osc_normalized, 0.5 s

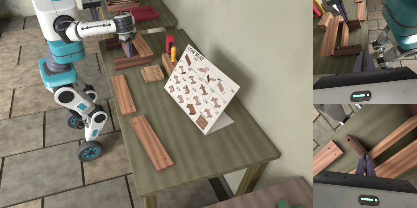R 393 -163 97, 0 0 -100, 81 58 0, 6. L 297 205 173, -5 -70 -71, -100 8 0, 10. Base. Camera -66 -1475 998, 32 64 -70, 90 -44 0

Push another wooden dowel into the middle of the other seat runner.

[0.000, 0.000, 0.047, -0.006, 0.001, -0.003, 0.75, 0.000, 0.000, 0.000, 0.000, 0.000, 0.000, 0.84, 0.000, 0.000, 0.000]
